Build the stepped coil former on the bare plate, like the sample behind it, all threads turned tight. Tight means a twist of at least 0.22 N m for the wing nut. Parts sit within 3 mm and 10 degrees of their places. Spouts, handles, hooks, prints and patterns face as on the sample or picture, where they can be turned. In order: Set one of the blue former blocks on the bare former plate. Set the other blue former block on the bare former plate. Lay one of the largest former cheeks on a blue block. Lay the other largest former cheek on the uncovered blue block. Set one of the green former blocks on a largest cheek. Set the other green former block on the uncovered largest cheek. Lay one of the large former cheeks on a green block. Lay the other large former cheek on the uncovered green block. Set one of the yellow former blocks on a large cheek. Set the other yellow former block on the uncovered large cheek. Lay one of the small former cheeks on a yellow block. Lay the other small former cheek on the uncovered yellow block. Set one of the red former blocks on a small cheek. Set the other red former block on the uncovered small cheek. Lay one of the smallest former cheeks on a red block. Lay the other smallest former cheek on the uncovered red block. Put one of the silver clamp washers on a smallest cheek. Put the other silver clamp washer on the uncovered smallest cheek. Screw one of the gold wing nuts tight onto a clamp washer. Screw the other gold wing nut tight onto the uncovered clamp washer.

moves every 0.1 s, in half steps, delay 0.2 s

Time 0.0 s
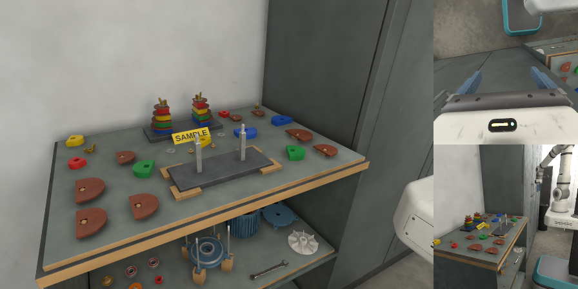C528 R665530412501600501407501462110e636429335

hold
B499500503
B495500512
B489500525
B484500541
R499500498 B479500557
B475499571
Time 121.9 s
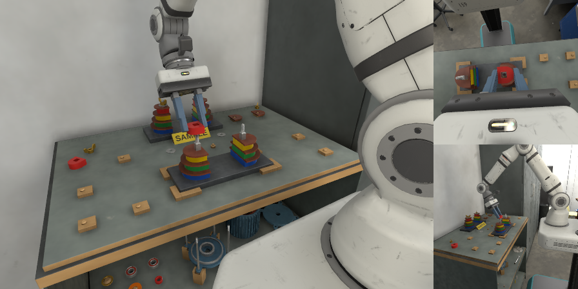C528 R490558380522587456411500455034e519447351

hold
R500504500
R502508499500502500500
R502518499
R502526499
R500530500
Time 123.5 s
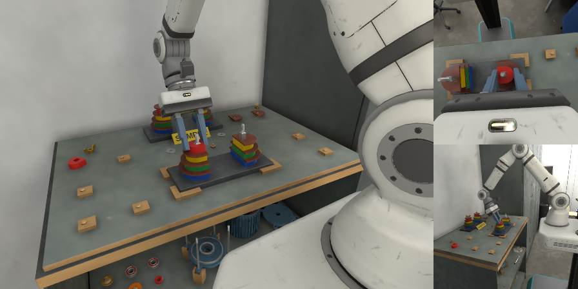C528 R490569380522587456410500456034e516452356

hold
hold
hold
R499496498
R499488498
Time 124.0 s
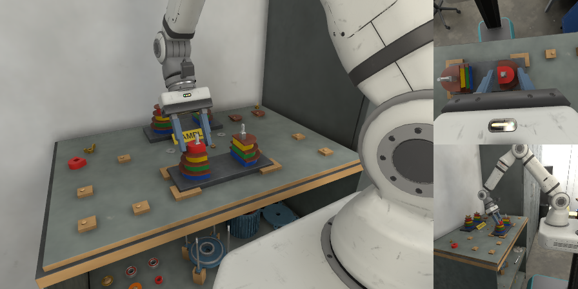C528 R490569380522587456410500456051e516452356

R497464500
R491430502500504500500
R468410506500510500500
R437406512500518500500
R407428517500528500500
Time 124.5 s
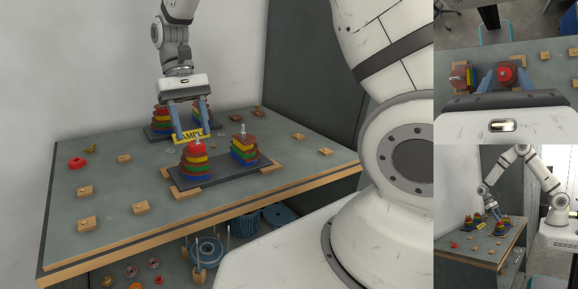C528 R487556380520587455409500459052e519447351

R385466520500534500500
R375504523499538498500
R372532523497540500500
R376548522498538501500
R381558521501538502500
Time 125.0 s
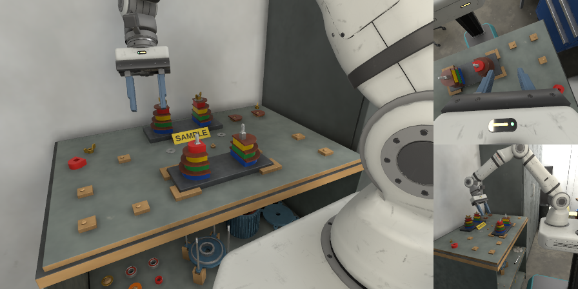C528 R461548386508587451401501485052e512452353

R382566519501536502500
R385572520500536500500
R392574519500534500500
R399574518501532502500
R412568515501528502500
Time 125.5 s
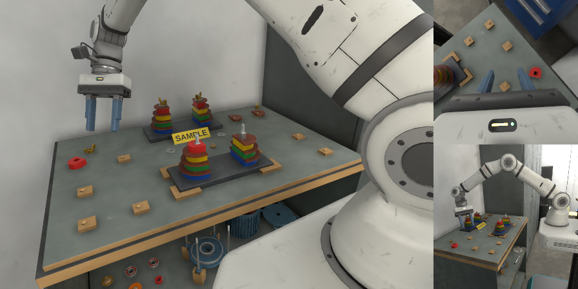C528 R428566392491587451402501520052e493475363

R427560513501524502500
R445550510500518503500
R463536506500512503500
R479522503501508502500
R490512501
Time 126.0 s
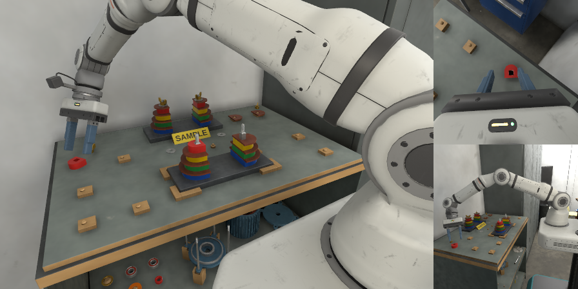C528 R411580395481587454407500538052e485492366

hold
hold
hold
R500500500
hold
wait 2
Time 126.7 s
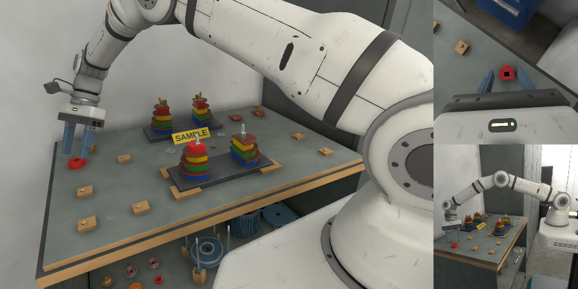C528 R409582396480587455408500540052e484493366

R500504503
R500512506
R501522504499502498500
R501528502
R501522502500500500500
R500512500
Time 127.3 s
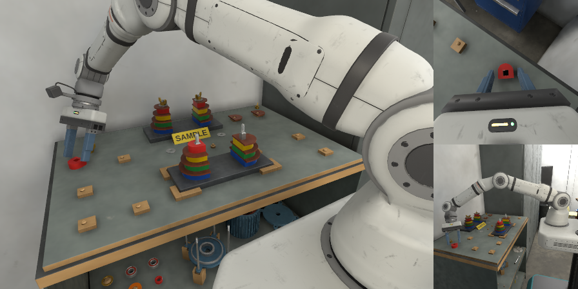C528 R409586396481587454408501540052e483496367

hold
hold
hold
R500500500500500500473
hold
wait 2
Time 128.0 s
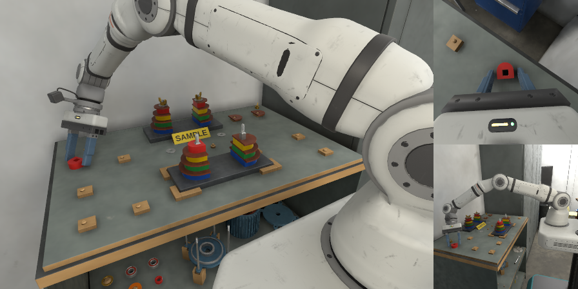C528 R409587397481587454408500540051e483497368

hold
hold
R503498500
R506492500500498500500
R511482501500492500500
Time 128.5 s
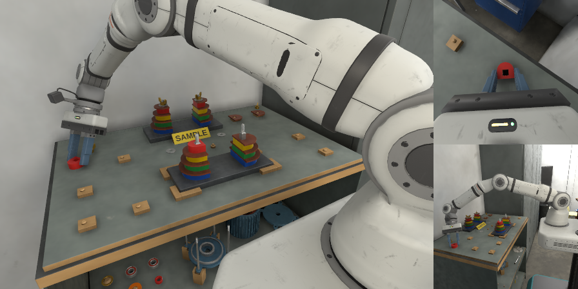C528 R409587397481587454408500540035e483497368

R534468500500478500500
R560456499500462500500
R585450498498446501500
R598450498498436501500
R605454500499430498500
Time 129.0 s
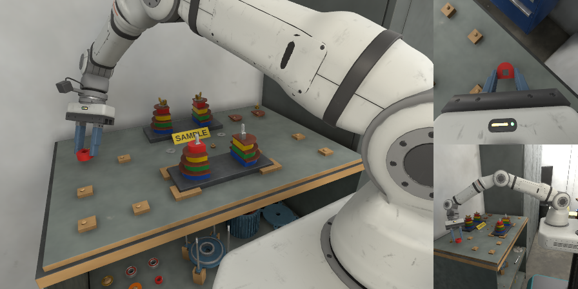C528 R419580397490587452402500521035e486492368

R608456500500430497500
R608458500499430498500
R609458498500428500500
R609462498500428500500
R609464498500428500500
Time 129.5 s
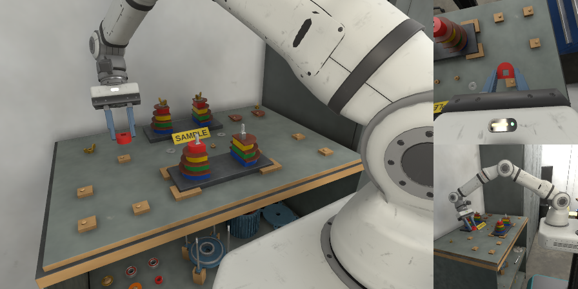C528 R449568396523587456411499453035e494475364

R608466500500428497500
R611466500502428499500
R609468498500426500500
R611470500500426500500
R611474500500428500500
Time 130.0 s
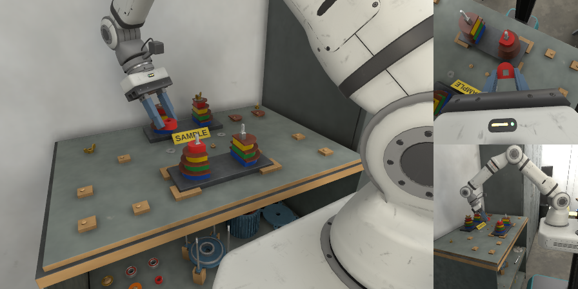C528 R475560395543587476452500412035e503460356

R611478500500428500500
R605482500502430499500
R597488499502436499500
R584498499500446500500
R568506500500456500500
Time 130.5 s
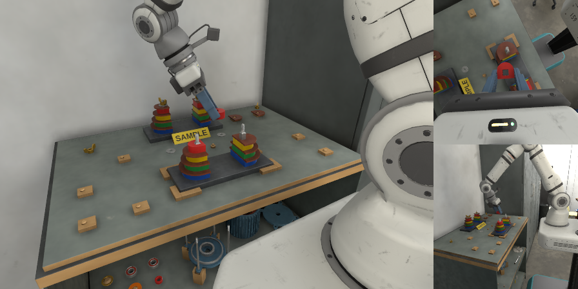C528 R504554395549587508515500401035e520443342

R545512501500468500500
R526516499500482500500
R513514500500492500500
R504508499
R500502500
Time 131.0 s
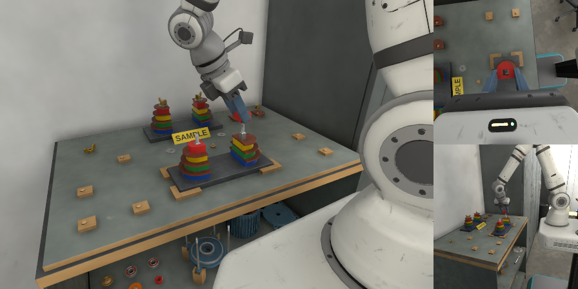C528 R517557394544587522544500410035e530437335

hold
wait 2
R500504500
R500510500
R502518499500498500500
R502524499
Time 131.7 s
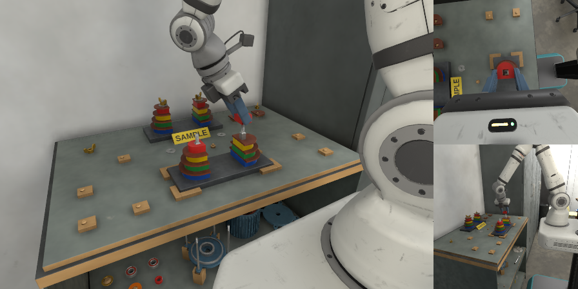C528 R517558394544587522544500410035e529437336

R500530500
R500532500
R500532500
R502530499
R500522500
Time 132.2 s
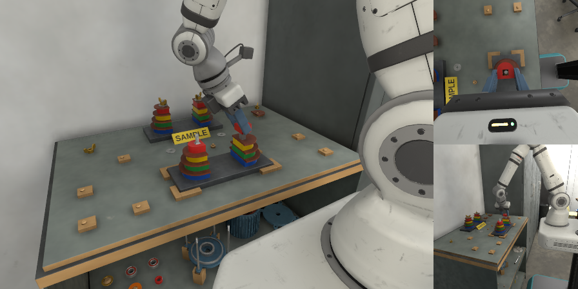C528 R517566395544587522545500411035e525440341

R500512500
hold
hold
R500502500497500500531
hold
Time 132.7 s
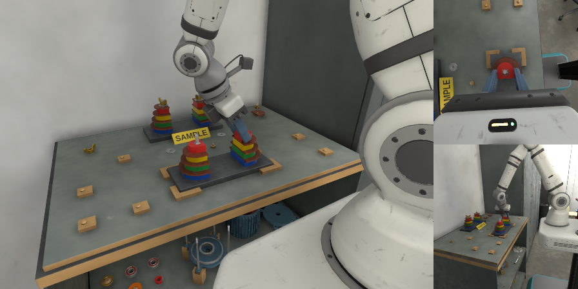C528 R517569395544587523545501411035e524441342

R500500500500500500500
R500498500
R500490500
R501478504
R505456522
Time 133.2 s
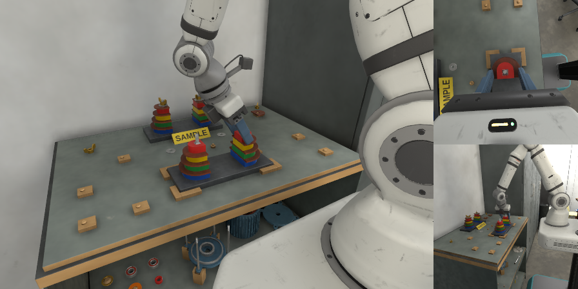C528 R517569394544587523545500411063e524441342

R509442545
R518450577
R525472605
R528496621
R529512623500500500500
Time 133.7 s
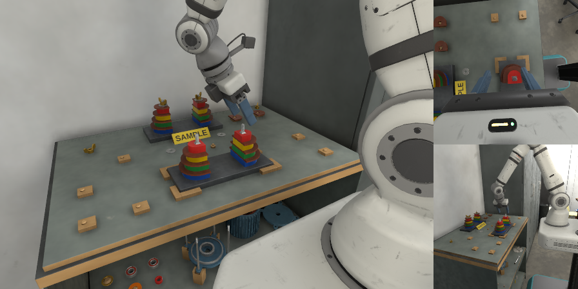C528 R520558406544587522545500411066e530440344

R529524620
R528530618
R526536617
R526540617
R528546616
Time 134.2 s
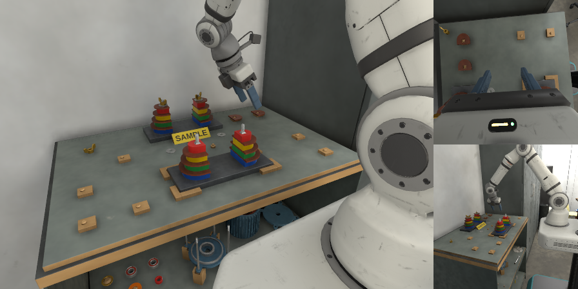C528 R528561435544587522545500410066e530449360

R527548614
R525548605
R522546597
R518542582
R513536568
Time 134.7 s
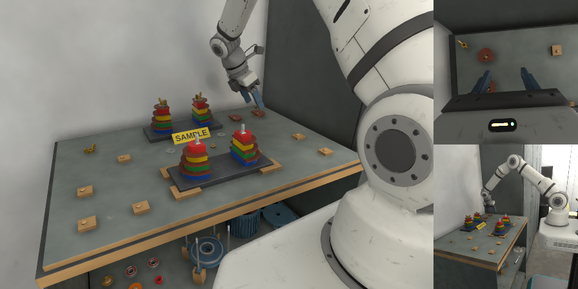C528 R536574468544587521544499410066e531472384

R509528548
R506520532
R503512516
R502506506
hold
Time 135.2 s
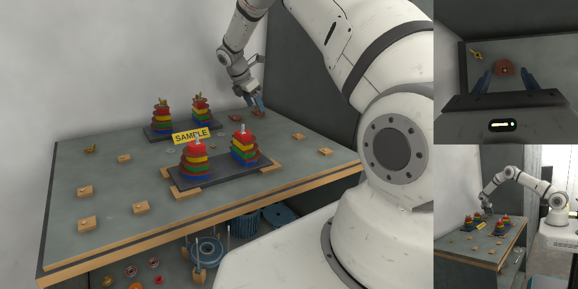C528 R539581482544587522545500411066e532483392

R500500500
hold
R498500501500502500500
hold
hold
R503504497
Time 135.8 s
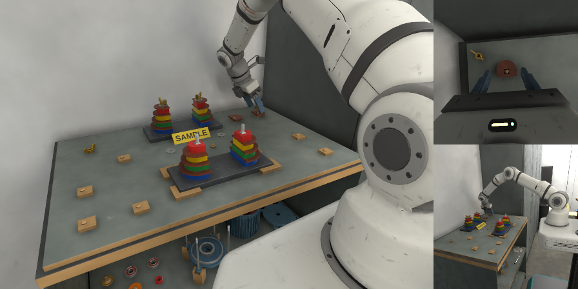C528 R539582482545587522544500410066e532484392

R506510498
R506520500
R503526500
R500522500
R500510500
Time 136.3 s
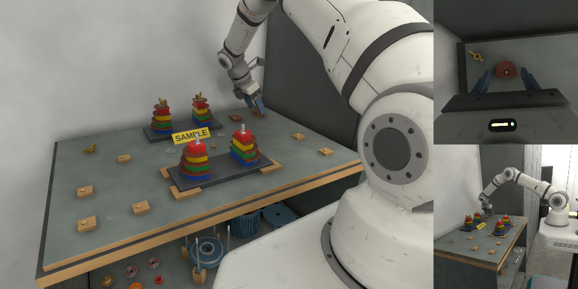C528 R540584482545587522544500410066e532485393

R500502500
hold
hold
R500500500500500500473
hold
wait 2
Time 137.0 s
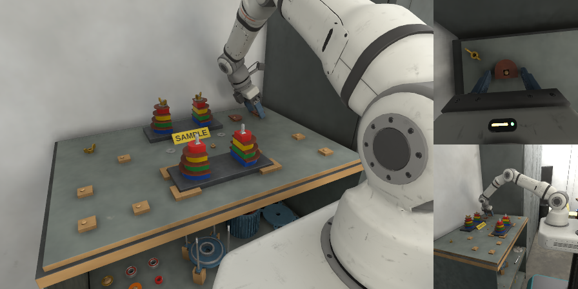C528 R540587483545587522544500410066e532487394

hold
hold
R500494497
R500486497
R497468487
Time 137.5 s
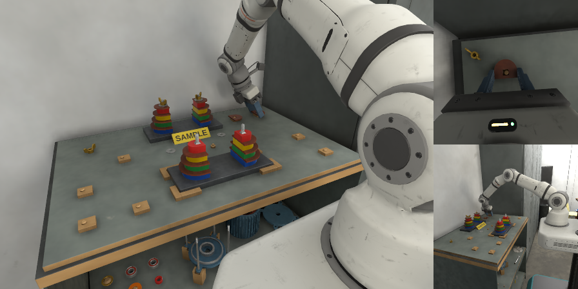C528 R540587482545587522544500410049e532487394

R491444468
R485428439
R480424415
R475432397
R473442389
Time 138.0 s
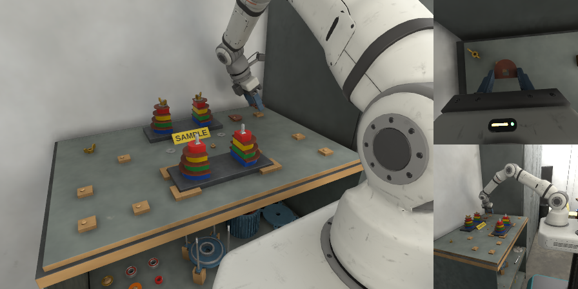C528 R538575473544587522544501410049e532471384

R472450384
R471456383
R471462380
R471466380
R470472379
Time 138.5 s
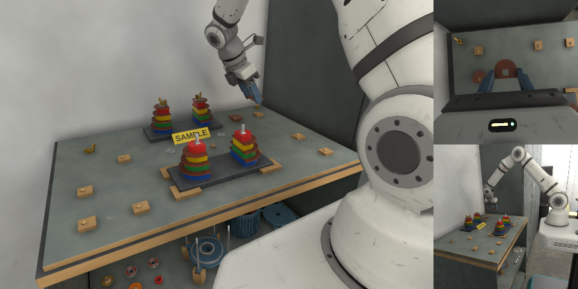C528 R530561444544587523544501410049e530450362

R470476379
R471484380
R472492384
R475502397
R478510416
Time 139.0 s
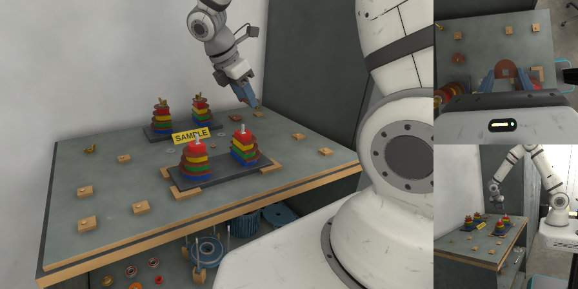C528 R522555412544587523544501410049e531439342

R485518439
R490524464
R494520481
R498512494
hold
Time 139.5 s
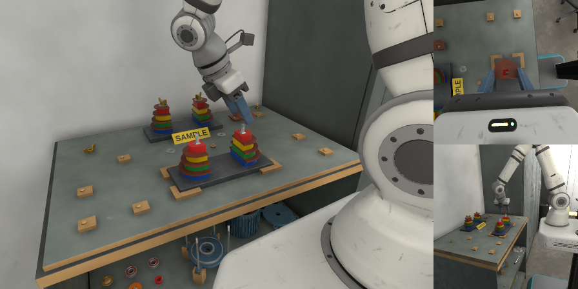C528 R517559395544587522544500410049e529437337

R500502500
hold
hold
hold
R502504499500498500500
R502510499500496500500
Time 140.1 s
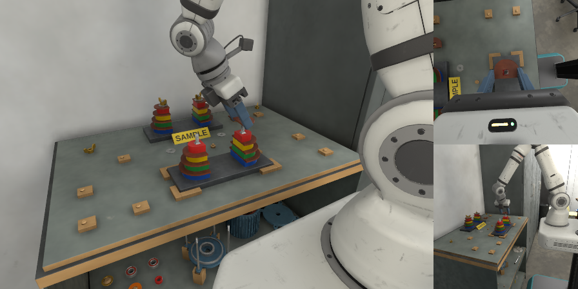C528 R517560395544587522544500410049e529438337

R502522499
R500530500
R500528500
R500522500
R500514500
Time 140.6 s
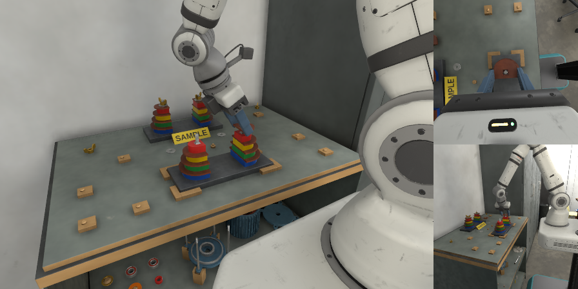C528 R517565394544587522546500411049e526439340

R500508500
hold
hold
R500504500500500500517
hold
hold
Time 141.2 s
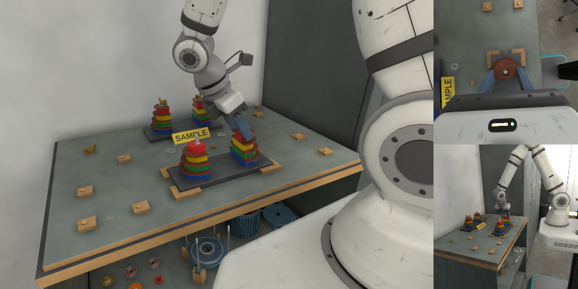C528 R517567394544587523546500411049e525440341

hold
hold
hold
R500494500
R500486500
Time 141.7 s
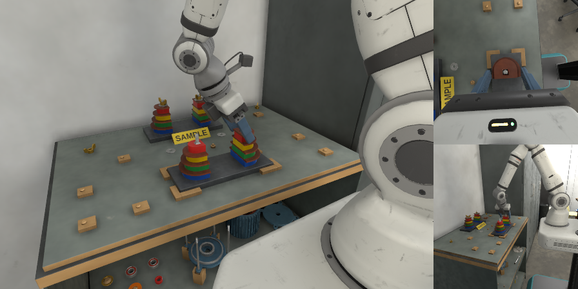C528 R517568394544587523546500411066e525440341

R500464503500504500500
R499434508500510500500
R500416524500528500500
R498414544500552500500
R498432562500572500500
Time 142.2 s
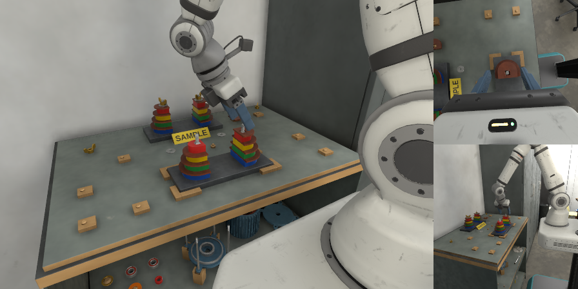C528 R517555397546587519537501407066e530437337

R499458572499584498500
R498484575499590498500
R498504578499592498500
R498518578502590499500
R500526577502590499500
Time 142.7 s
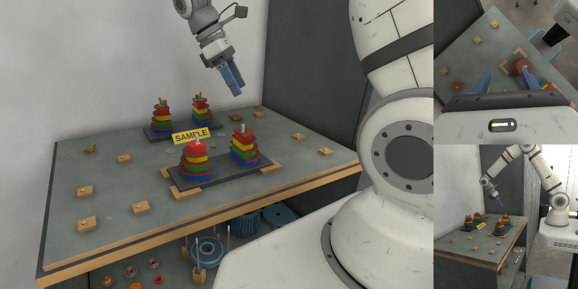C528 R517545415546587481463500407066e527447356

R497530574500590500500
R497536574500588500500
R499540572500588500500
R499544572502588499500
R499548572502588499500
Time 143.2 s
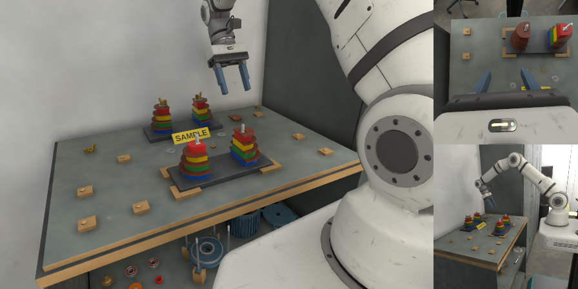C528 R516552433521587455410500457066e529463377

R499550572500586500500
R499552572500586500500
R497556571502586499500
R496556569502584499500
R498554565503580500500
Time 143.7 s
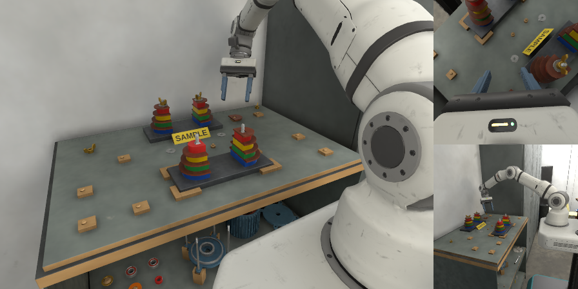C528 R516567454480587454409501542066e541485395

R497550558503570500500
R498544547503558500500
R497536537502544499500
R499526527500530500500
R500516516501518502500
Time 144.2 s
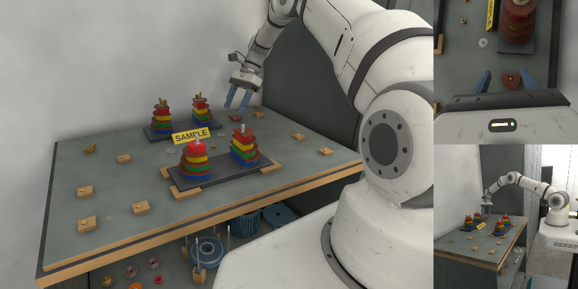C528 R516578468459587473446501584066e546492399

R500510506503510500500
hold
hold
R500500500
hold
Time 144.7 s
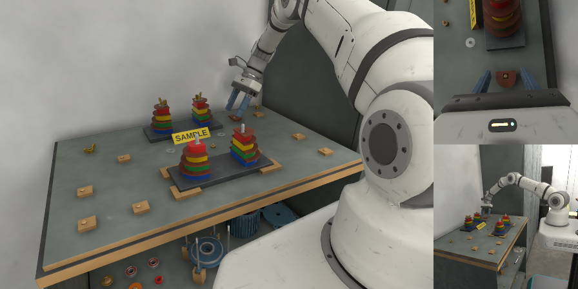C528 R516582471455587479456500590066e547493399

hold
R503504500
R506510500
R506520500498498501500
R503526500
R500522500
R500512500
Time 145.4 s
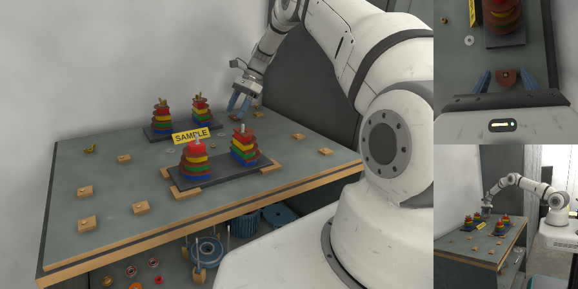C528 R517585471455587478456500590066e548496400

hold
hold
hold
hold
hold
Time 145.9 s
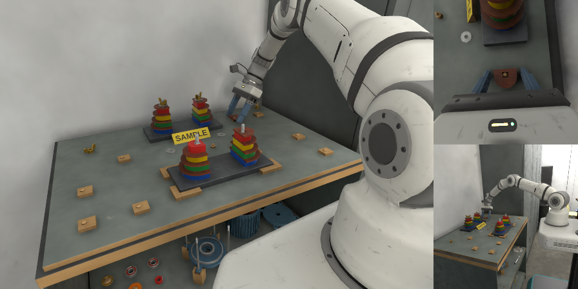C528 R517587471455587478455500590066e548497401

R500500500500500500473
hold
hold
hold
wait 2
R502494499
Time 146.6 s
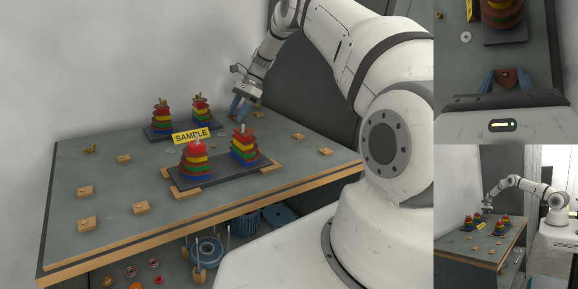C528 R517587471455587478455500590049e548497401

R502486499
R499464496500496500500
R495432488500488500500
R492408472500472500500
R488398452500454500500
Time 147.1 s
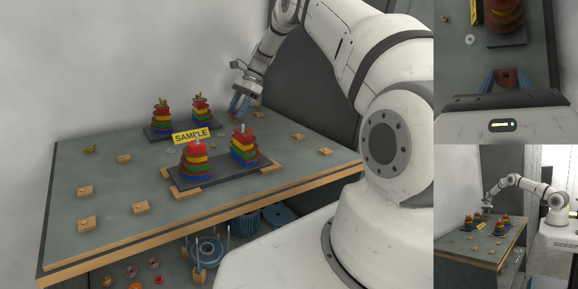C528 R516580470456587476452500588049e548493399

R482406436500436500500
R479418426499424498500
R477436417499416498500
R477448415498412501500
R477460412498410501500
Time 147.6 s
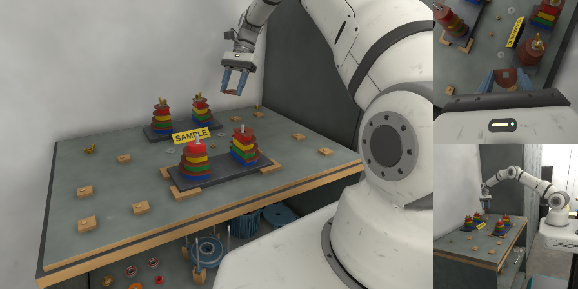C528 R512557453477587457412500547049e539479391

R476468410500410500500
R474476409500408500500
R474482409499408498500
R477486409499408498500
R476490410500410500500
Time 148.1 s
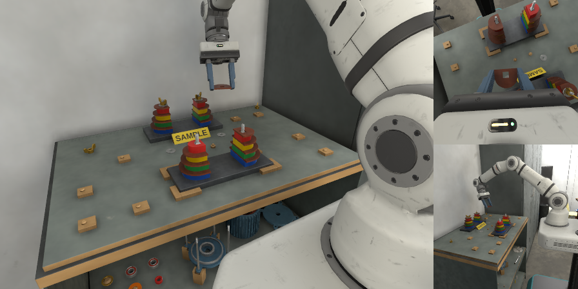C528 R505549429517587454406500466049e526465377

R476496410500410500500
R476500410498410501500
R477504412498410501500
R477510412500410500500
R478516413500414500500
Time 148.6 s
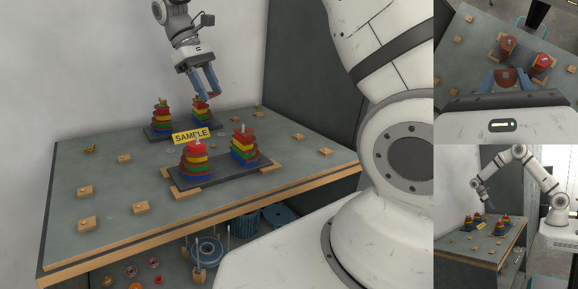C528 R498549406546587481462500407049e518449354

R478520419498418501500
R481524429498428501500
R485528439498440501500
R488530455500458500500
R492528472500474500500
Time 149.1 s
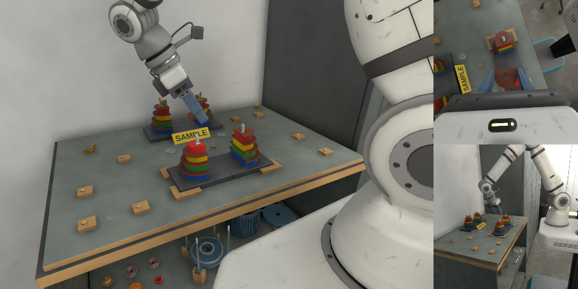C528 R493554387548587514527500404049e517442337

R495522488498486501500
R499512496
R500504500
hold
R500500500
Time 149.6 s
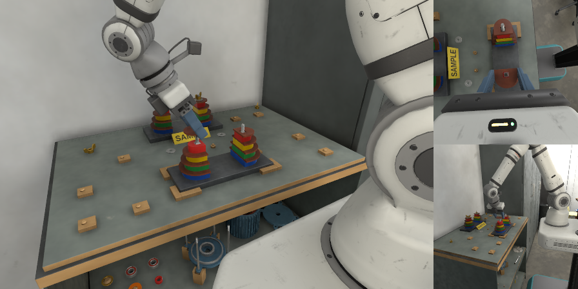C528 R491560382544587522544500410049e516441333

hold
hold
R500504500
R500510500500498500500
R500522500
R500530500
